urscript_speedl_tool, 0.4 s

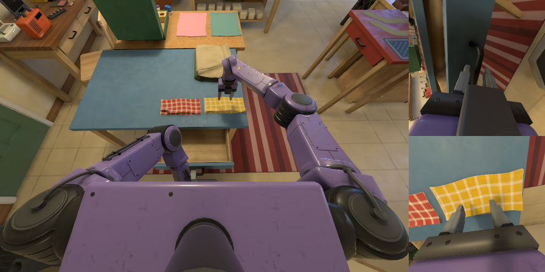R 120 635 528, 0 100 0, 100 0 1, 57. L -60 785 108, -2 62 79, 1 79 -62, 33. Base. Head 0 66. Camera 1486, 0 91 41, 100 0 0

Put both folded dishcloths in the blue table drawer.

speedl(in_tool([0.000, 0.000, 0.000, 0.00, 0.00, 0.00]), a=5) # right
rq_move(101) # right
speedl(in_tool([0.000, 0.000, -0.048, 0.00, 0.00, 0.00]), a=5) # left
rq_move(158) # left
set_base([0.000, 0.000, 0.000])
set_head([0.00, 0.00])
